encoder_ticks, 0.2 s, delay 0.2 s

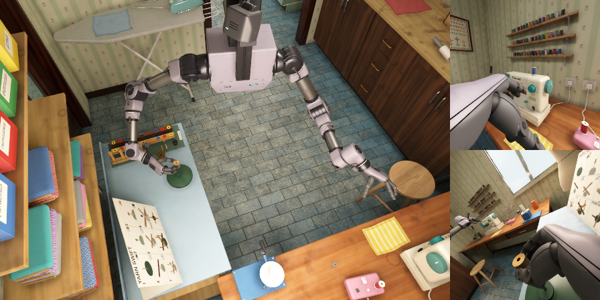R joints -29 55 82 144 -66 -42, 241 -361 141, -22 90 -37, 97 23 -1, 22, tips 15 27 124, 22 63 125, 5 63 125, -12 43 56, -28 40 51. L joints 8 32 88 -21 -45 98, 589 559 294, 70 5 -71, -29 -89 -35, 96, tips 15 12 123, 26 -105 124, 5 -106 125, -16 -106 122, -40 -102 103. Torso joints 557. Base. Camera 1098 -164 1573, -54 4 -84, 10 100 -1
1719,2678,2986,3683,1302,1568,22,15,27,124,22,63,125,5,63,125,-12,43,56,-28,40,51,2135,2407,3048,1811,1534,3168,96,15,12,123,26,-105,124,5,-106,125,-16,-106,122,-40,-102,103,557,0,0,2048

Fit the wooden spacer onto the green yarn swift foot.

1737,2663,2962,3672,1275,1560,7,18,55,114,21,49,120,5,50,119,-12,43,55,-27,39,51,2135,2407,3048,1811,1534,3168,96,15,12,123,26,-105,124,5,-106,125,-16,-106,122,-40,-102,103,557,0,0,2048
